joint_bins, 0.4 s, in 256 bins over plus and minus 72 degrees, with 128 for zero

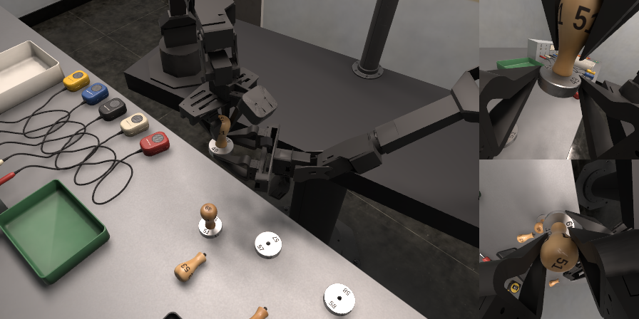R joints 49 23 66 -1 90 -29, 376 -115 219, 3 1 -100, -98 22 -3, 27. L joints 58 37 92 162 41 13, 377 -113 177, 35 -94 1, -94 -35 -1, 49. Camera 796 194 756, -54 -35 -76, -53 85 -1

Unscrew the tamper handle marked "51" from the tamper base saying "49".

128 128 128 128 128 37 64 128 128 128 128 128 127 149
